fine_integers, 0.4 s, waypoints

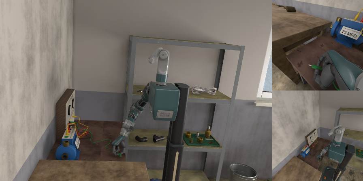R 296 51 20, -18 42 -89, 94 34 -3, 1, tips 18 35 106, 19 57 108, 6 44 63, -10 42 57, -22 42 51. Base. Camera 414 1512 851, -13 -96 -24, -99 11 8
29609,5114,1965,-15721,-22163,-3457,81,1775,3469,10604,1938,5679,10785,614,4421,6288,-972,4165,5651,-2179,4151,5135,0,0,0

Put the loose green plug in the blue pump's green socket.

29691,5116,2593,-15634,-22283,-3451,0,1864,4341,10174,2046,4795,10255,614,4416,6281,-1070,4285,5540,-2158,4196,5116,-1,-1,-6
